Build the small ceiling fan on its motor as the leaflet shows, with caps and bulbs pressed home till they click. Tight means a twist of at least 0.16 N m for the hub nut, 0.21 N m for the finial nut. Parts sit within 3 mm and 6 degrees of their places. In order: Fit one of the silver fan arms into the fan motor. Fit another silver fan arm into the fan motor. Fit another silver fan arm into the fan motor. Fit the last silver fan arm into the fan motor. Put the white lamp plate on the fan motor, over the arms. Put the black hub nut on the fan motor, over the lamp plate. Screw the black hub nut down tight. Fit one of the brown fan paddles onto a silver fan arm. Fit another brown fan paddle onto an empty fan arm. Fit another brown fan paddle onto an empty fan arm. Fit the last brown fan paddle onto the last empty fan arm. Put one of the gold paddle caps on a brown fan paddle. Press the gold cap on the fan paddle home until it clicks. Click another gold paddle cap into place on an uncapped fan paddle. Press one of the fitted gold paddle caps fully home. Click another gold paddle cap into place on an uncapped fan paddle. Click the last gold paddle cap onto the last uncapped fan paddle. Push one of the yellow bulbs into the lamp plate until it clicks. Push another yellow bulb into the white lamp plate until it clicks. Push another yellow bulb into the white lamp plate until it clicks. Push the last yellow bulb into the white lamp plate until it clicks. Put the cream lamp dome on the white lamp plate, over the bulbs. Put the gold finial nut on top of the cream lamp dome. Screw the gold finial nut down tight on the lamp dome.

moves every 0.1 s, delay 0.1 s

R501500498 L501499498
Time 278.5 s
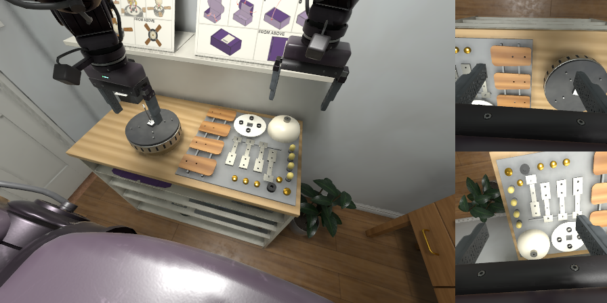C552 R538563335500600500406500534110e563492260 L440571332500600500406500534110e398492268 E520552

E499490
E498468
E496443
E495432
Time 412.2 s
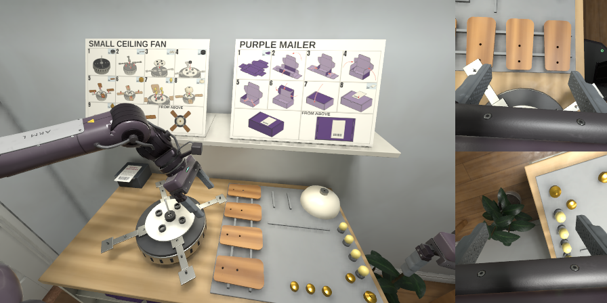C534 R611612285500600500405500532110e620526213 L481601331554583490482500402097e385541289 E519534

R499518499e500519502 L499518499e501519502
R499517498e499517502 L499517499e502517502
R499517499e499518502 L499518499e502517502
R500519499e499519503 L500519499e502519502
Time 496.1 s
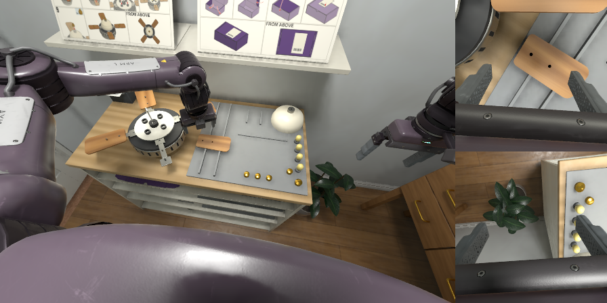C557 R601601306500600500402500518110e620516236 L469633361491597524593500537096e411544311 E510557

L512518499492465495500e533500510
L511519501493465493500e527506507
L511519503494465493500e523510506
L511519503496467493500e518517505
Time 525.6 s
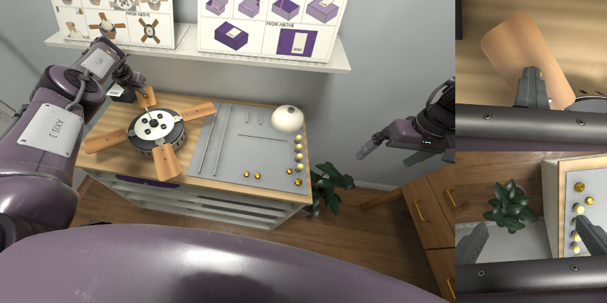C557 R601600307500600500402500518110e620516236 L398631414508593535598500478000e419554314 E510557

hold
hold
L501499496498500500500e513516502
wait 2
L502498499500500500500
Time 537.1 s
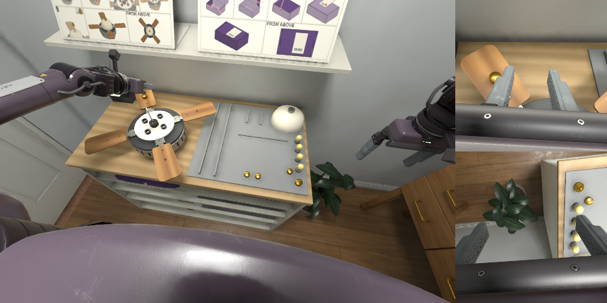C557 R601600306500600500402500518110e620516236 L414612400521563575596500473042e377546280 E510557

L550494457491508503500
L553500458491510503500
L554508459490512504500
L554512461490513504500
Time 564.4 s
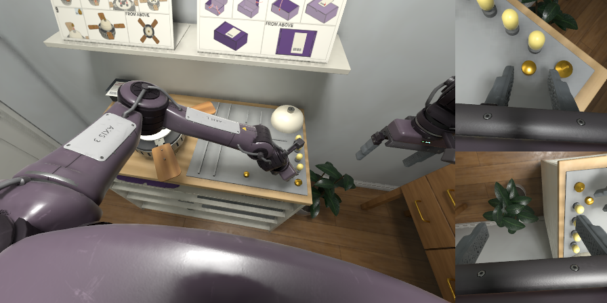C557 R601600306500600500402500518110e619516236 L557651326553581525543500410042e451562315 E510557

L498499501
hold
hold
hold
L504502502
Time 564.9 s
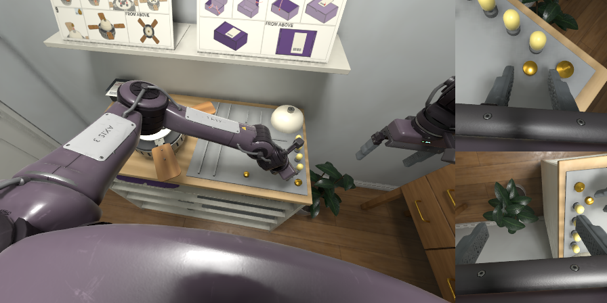C557 R601600306500600500402500518110e619516236 L556651327553581525543500410042e450562315 E510557

L509506504
L510513504
L508520504
L504520502500500500500
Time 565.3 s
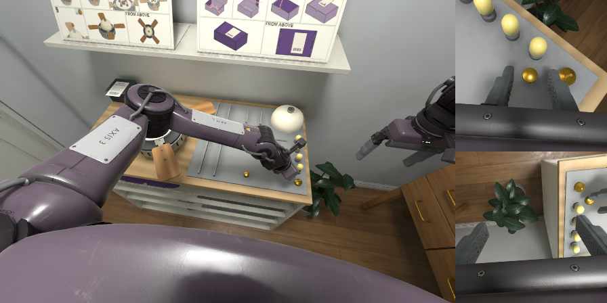C557 R601600306500600500402500518110e619516236 L560654329553581525543500410042e454564314 E510557

L500514500
L498507499
hold
L499499499
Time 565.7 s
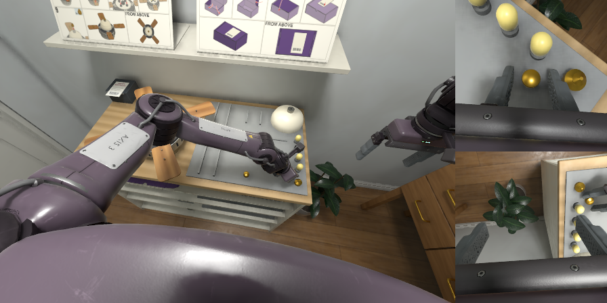C557 R600600306500600500402500518110e619516236 L561661329553581525543500410042e457568313 E510557

hold
L499499499500500500460
L499499499500500500460
L499499499500500500460
hold
L499499499500500500465
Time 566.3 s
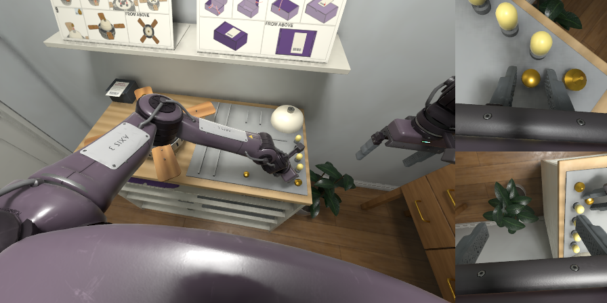C557 R600600306500600500402500518110e619516236 L561661329553581525543500410028e457568313 E510557

hold
hold
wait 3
L499493499
L498487499
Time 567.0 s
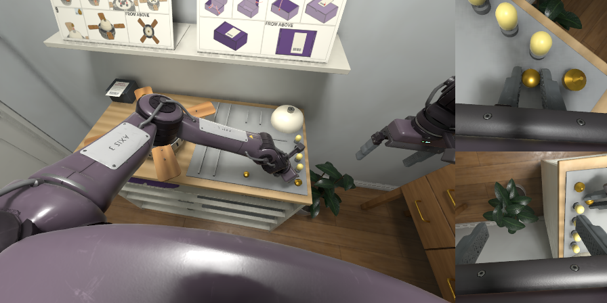C557 R600600306500600500402500518110e619516236 L561661329553581525543500410023e457568313 E510557

L497484500
L495484501500499500500
L490485501500498499500
L484487502500498499500
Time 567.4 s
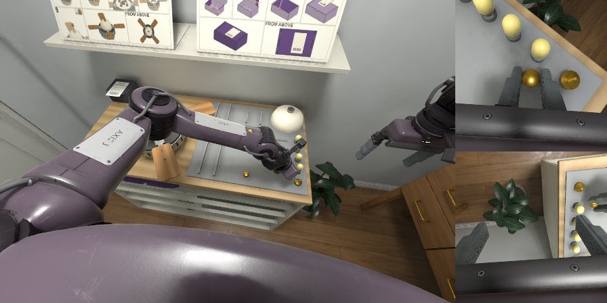C557 R600600306500600500402500518110e619516236 L560655329553581526544500410023e455565314 E510557

L476487504500496499500
L466486506501494500500
L454485510501492499500
L445484515500490499500
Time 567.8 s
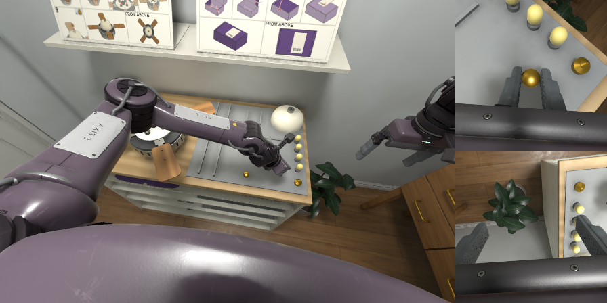C557 R600600306500600500402500518110e619516236 L547649332552580530550500414023e444562316 E510557

L441484520500488499500e454485497
L442484526501487500500
L444486530500486501500
L446486533499486501500
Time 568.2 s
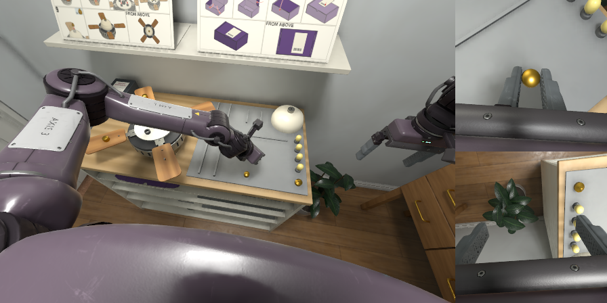C557 R601600306500600500402500518110e620516236 L522642342546580540566500425023e423555315 E510557

L446487536500486500500
L446488536500486500500
L446488536500486500500e473490487
L446489537500487501500e477491488
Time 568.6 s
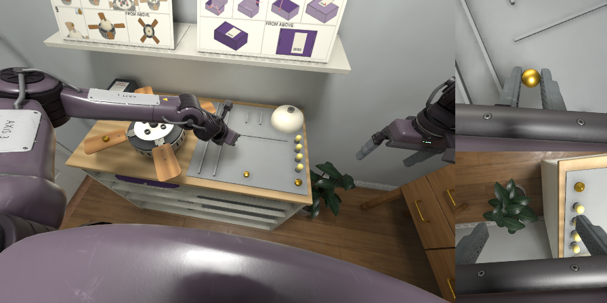C557 R601600306500600500402500518110e620516236 L501637356537580547579500438023e406551309 E510557

L446490537499487501500e480493489
L447491536499487500500e484495489
L451492533500488500500e489494491
L457492529500490501500e492496495
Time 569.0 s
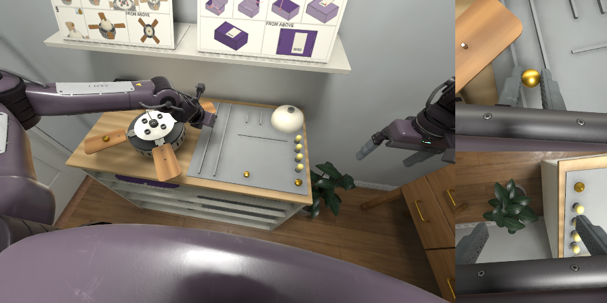C557 R601600306500600500402500518110e620516236 L475632374525581553591500458023e397547303 E510557

L469494521500493501500
L481497512500496500500
L492498505500498500500
hold
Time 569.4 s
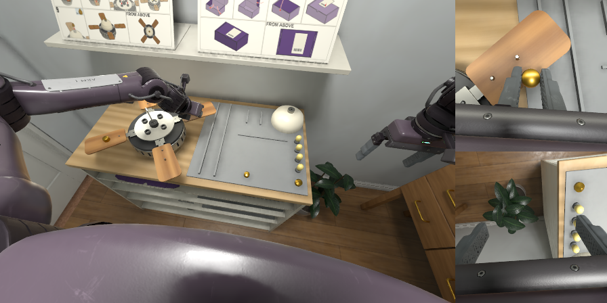C557 R601601306500600500402500518110e620516236 L463631383520581555594500466023e394547301 E510557

hold
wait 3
L500500498
hold
hold
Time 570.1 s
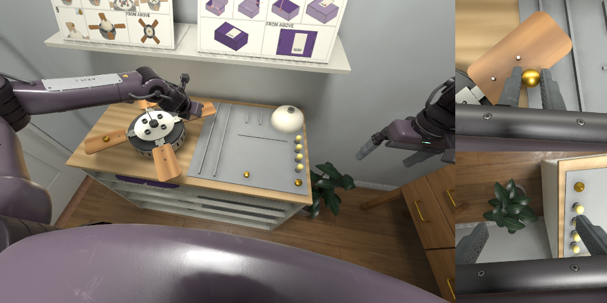C557 R601601306500600500402500518110e620516236 L463631383520581555594500466023e394547301 E510557

hold
L498498506
L496498514
L495498517
L496499515501500500500
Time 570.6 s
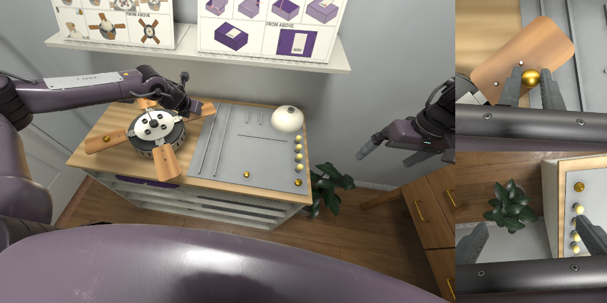C557 R601601306500600500402500518110e620516236 L463631386520581555594500466023e395547302 E510557

L497501511
L498504505
hold
L499500499
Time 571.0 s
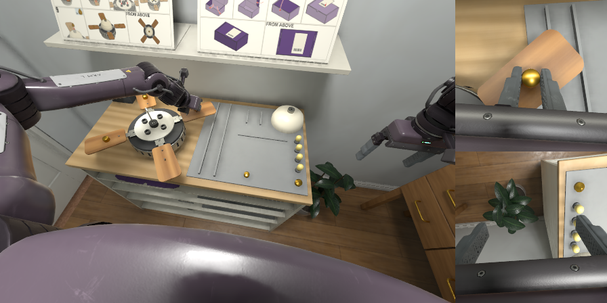C557 R601601306500600500402500518110e620516236 L461632391520581556594500466023e397547303 E510557

hold
hold
L499500500
L499501500
L499503500
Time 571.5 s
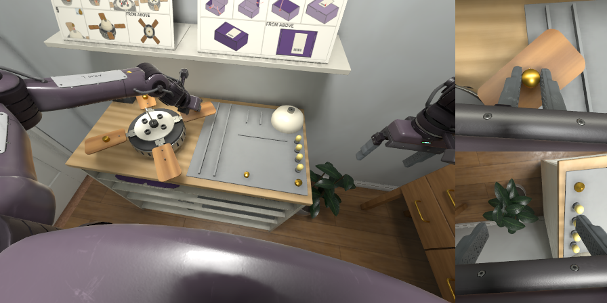C557 R601601306500600500402500518110e620516236 L461632391520581556594500466023e397548303 E510557

L500505499
L500505498
L499505499
L499503499
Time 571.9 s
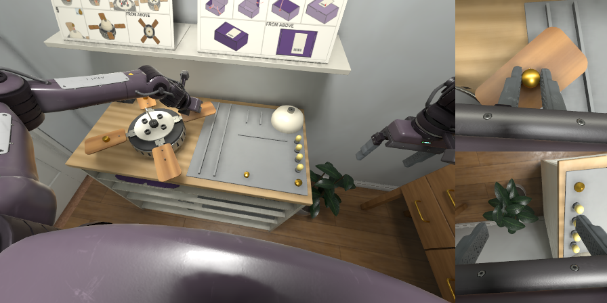C557 R601601306500600500402500518110e620516236 L461634391520581556594500466023e398549303 E510557

hold
hold
L499503499
L499505499
L499507499
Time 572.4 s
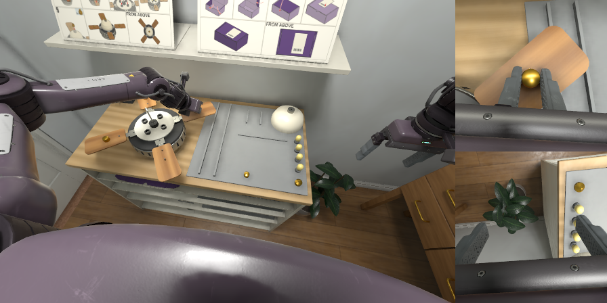C557 R601601306500600500402500518110e620516236 L461635392520580556594500466023e398549304 E510557

L499510498499500500500
L499512498
L499514498
hold
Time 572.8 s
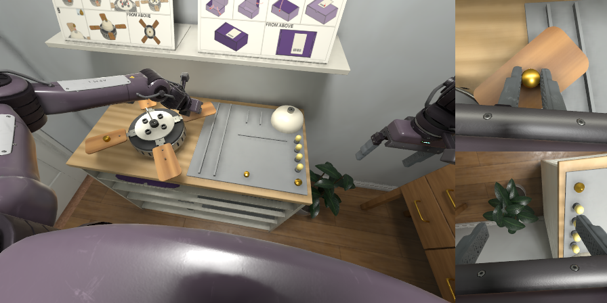C557 R601601307500600500402500518110e620516238 L461635393520580557594500467023e398550305 E510557

hold
hold
L498509499
L498505499
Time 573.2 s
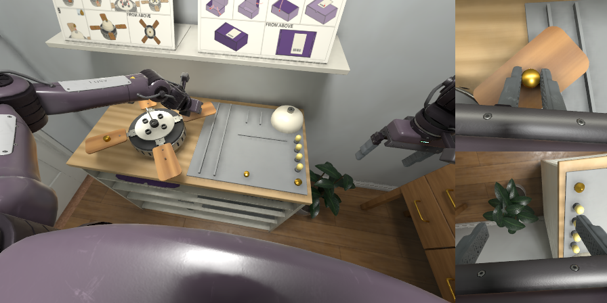C557 R601601307500600500402500518110e620516238 L461635393520580557594500467023e398550305 E510557

L498500499
L499497499
L499496499
hold
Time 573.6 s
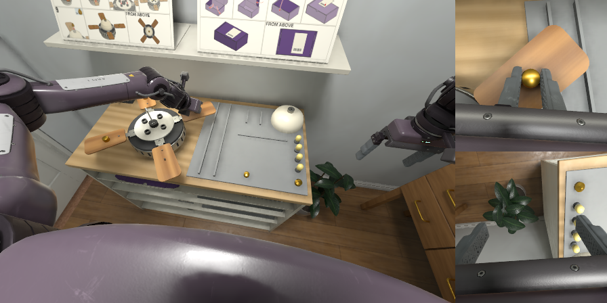C557 R601601307500600500402500518110e620516236 L461635391520581555594500466023e398549303 E510557

hold
hold
hold
L499498499500500501519
hold
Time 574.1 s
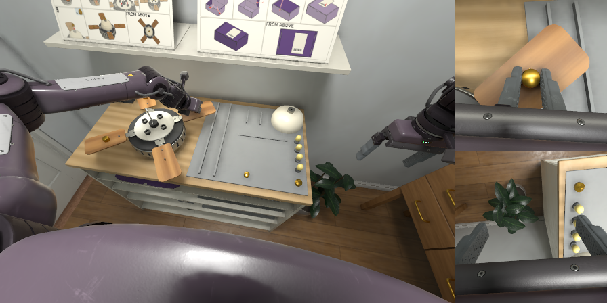C557 R601600306500600500402500518110e620516236 L461634391520581555594500466023e397549303 E510557

hold
hold
L499500498500500500500
hold
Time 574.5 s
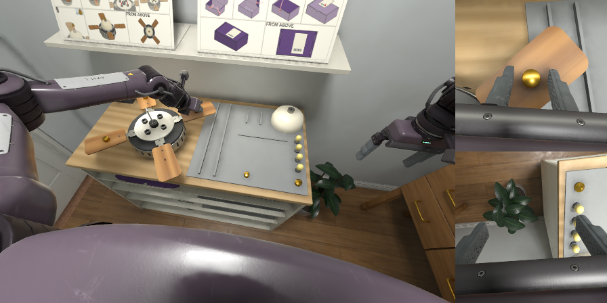C557 R601601306500600500402500518110e620516236 L461634392520581556594500466042e398549303 E510557

L500500499
L500496499
L500491499
L500488497
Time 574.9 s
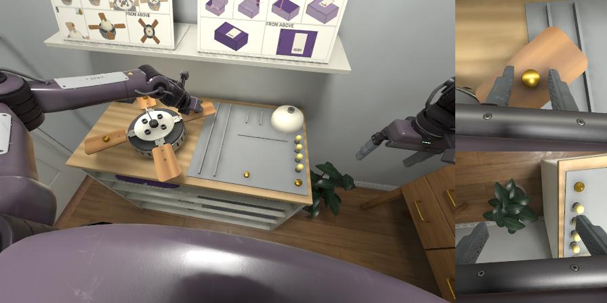C557 R601601306500600500402500518110e620516236 L461633391520581555594500466042e397549303 E510557

L501488493500501500500
L503493489499502500500
L505498485499503500500e499495500
L505501482499503501500
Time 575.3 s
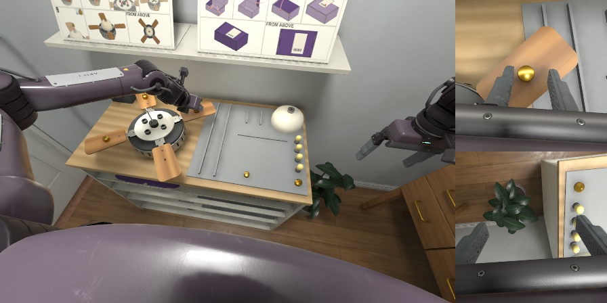C557 R601600306500600500402500518110e620516236 L462629388521581554593500464042e396547302 E510557

L505500481499503501500
L508501475498505501500
L511502466497507501500
L516504455496509502500
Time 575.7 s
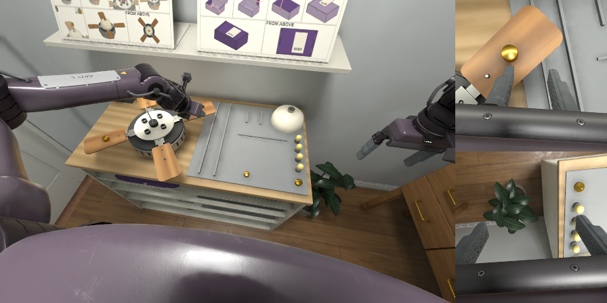C557 R601600306500600500402500518110e620516236 L465630380522583552591500459042e394545300 E510557

L523506446495511503500
L530509445492512504500
L536513448490512506500
L543517453489513508500e540498528
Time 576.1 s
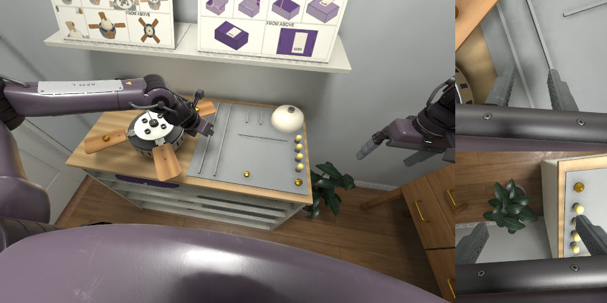C557 R601600307500600500402500518110e620516236 L477633356526589538583500444042e393545300 E510557

L547520459488513510500
L548521463488514512500
L548521463488517512500
L545520465489519513500
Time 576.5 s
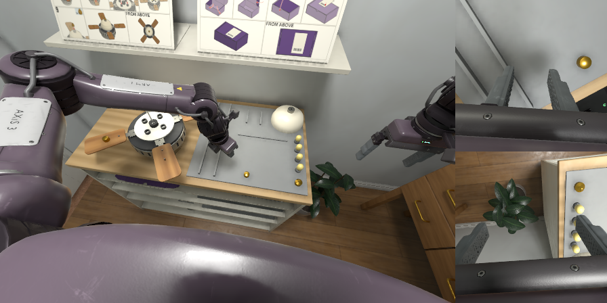C557 R601601306500600500402500518110e620516236 L498643338517597517569501427042e415546313 E510557

L539518468490520513500
L529514475493517510500
L518509484496512506500
L508504491498507503500
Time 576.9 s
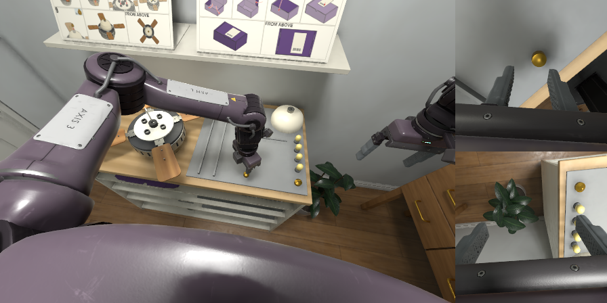C557 R601601306500600500402500518110e619516236 L512650327503600502548500412042e443549318 E510557

hold
L499500499
hold
hold
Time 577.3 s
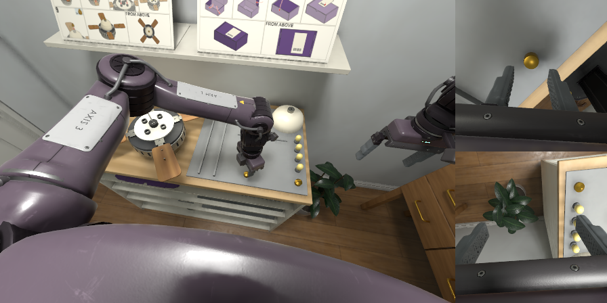C557 R601600306500600500402500518110e620516236 L515651325500600500543500410042e448550317 E510557

L499503499
L499509499
L498516499
L499521499
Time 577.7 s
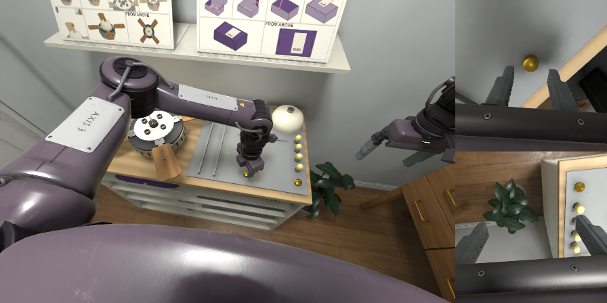C557 R601601306500600500402500518110e619516236 L515654325500600500543500410042e449551317 E510557

L500521499
L499517499
L499510499
L499503499
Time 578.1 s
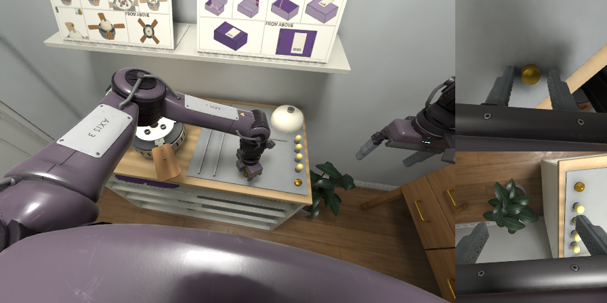C557 R601601306500600500402500518110e619516236 L515663325500600500543500410042e451556316 E510557

hold
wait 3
L498499500
hold
hold
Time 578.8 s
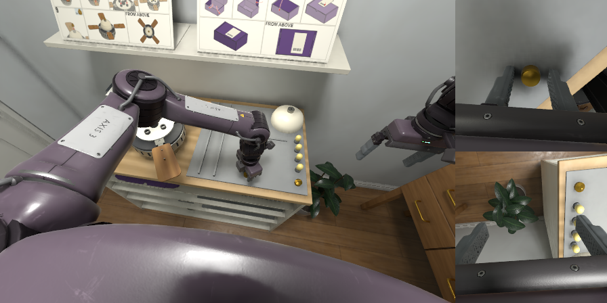C557 R601600306500600500402500518110e619516236 L515663325500600500543500410042e451557316 E510557

L499499499500500500460
L499499499500500500460
L499499499500500500460
hold
L499499499500500500464
hold
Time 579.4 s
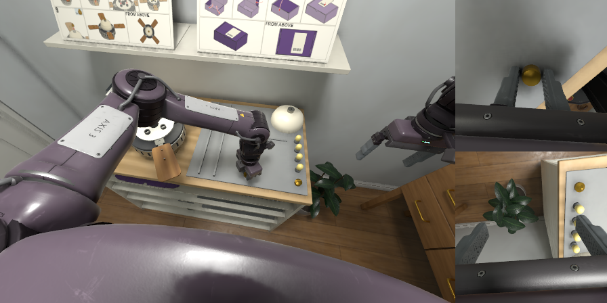C557 R601600306500600500402500518110e619516236 L515663325500600500543500410023e451557316 E510557

hold
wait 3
L499494500
L498489499
L495486499500498500500
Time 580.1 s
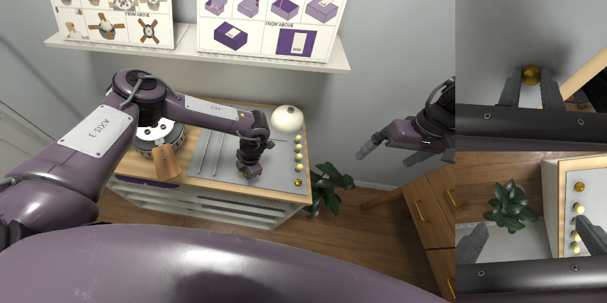C557 R601600306500600500402500518110e619516236 L515662325500600500543500410022e451556316 E510557

L492486498500497501500e494490501
L488487497500496501500e493490502
L484489496500494501500
L478485496499491501500
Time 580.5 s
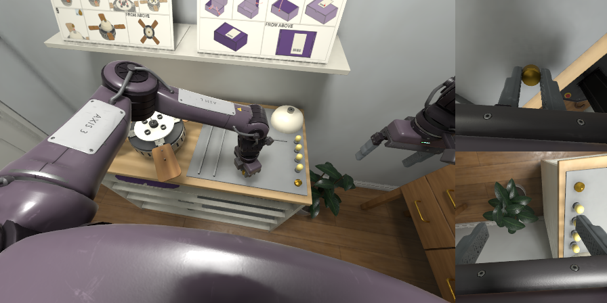C557 R601601306500600500402500518110e619516236 L512656325499600500547500411022e447552317 E510557

L472480496499489501500
L461475494500489500500
L452470494500490500500
L447467495500492499500
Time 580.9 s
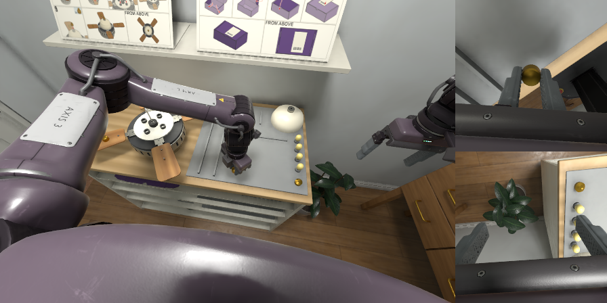C557 R601600306500600500402500518110e619516236 L499647323499600499560500420022e433547317 E510557

L446467496501494499500e443478483
L444471497501495499500e447472477
L443475498501495499500e448478471
L441483499500493500500e447492466
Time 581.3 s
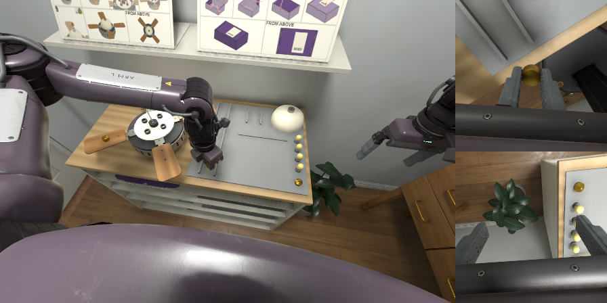C557 R601600306500600500402500518110e620516236 L479635321500600501567500426022e408537309 E510557

L439492500500491500500e451502462
L443500501500489501500e459506464
L450505501499489501500
L464506502499492501500
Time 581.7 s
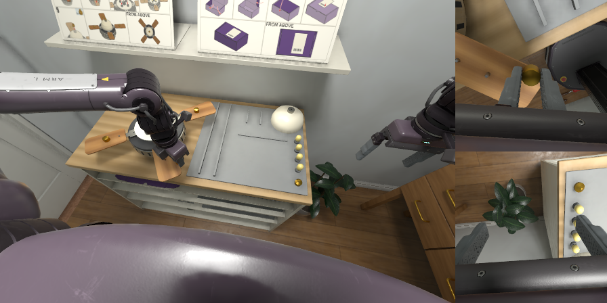C557 R601601307500600500402500518110e620516236 L454630321501600501575500434022e386537293 E510557

L479505501500495501500
L491502500
hold
hold
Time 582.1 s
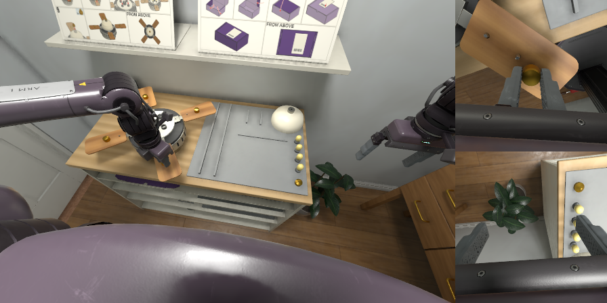C557 R601601307500600500402500518110e620516237 L440632322500600501582500443022e380540286 E510557

hold
hold
hold
L498499504
L496499509
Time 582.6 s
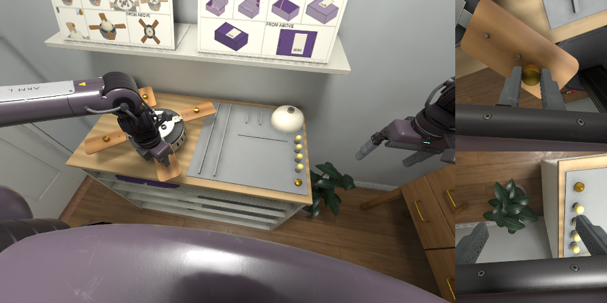C557 R601601307500600500402500518110e620516237 L440632322500600501582500443022e380540286 E510557

L496498511
L496499511
L497502507
L499504503500499500500
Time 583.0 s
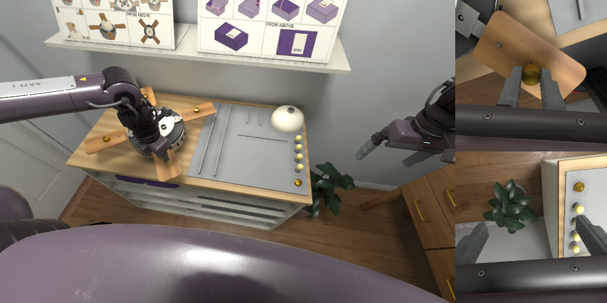C557 R601601307500600500402500518110e620516237 L438632327500600501582500443022e381539287 E510557

L499503500
hold
hold
hold
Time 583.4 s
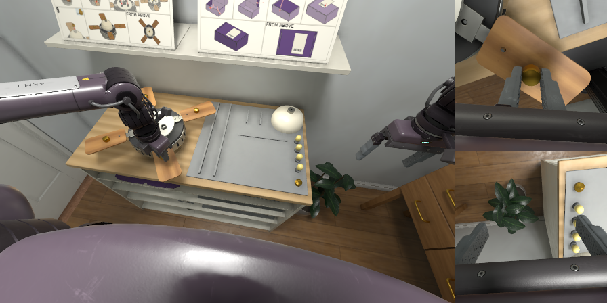C557 R601601307500600500402500518110e620516236 L438633328500600500583500444022e381540287 E510557

hold
L501500499
L501501499500501500500
L500503499
L500505499
L500506499
